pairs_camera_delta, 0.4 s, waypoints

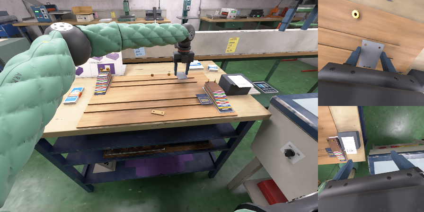R 563 -328 518, 0 76 65, 97 -16 18, 110. L 133 -199 752, 0 76 65, 99 -7 8, 57. Camera 400, 0 -76 -65

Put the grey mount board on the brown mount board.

R: position x=+1 y=+0 z=-1 rotation rx=+0.0 ry=-0.1 rz=+0.0 | L: position x=+68 y=+7 z=-60 grip=-4
